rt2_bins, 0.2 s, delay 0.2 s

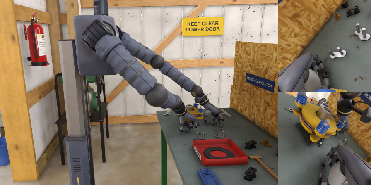R 484 60 7, 0 0 -100, 85 52 0, 17, tips 17 25 106, 17 69 108, 6 44 74, -10 40 66, -21 39 59. L 659 167 4, 0 0 -100, -95 32 0, 17, tips 17 -24 107, 17 -69 107, 6 -44 74, -10 -40 66, -21 -39 60. Base. Camera 254 -1214 553, -3 97 -24, 100 2 -3

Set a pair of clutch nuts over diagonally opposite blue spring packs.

0 128 128 128 128 128 128 209 128 128 128 128 128 128 128 128 128 128 128 128 128 128 128 128 128 128 128 128 128 210 128 128 128 128 128 128 128 128 128 128 128 128 128 128 128 128 128 128
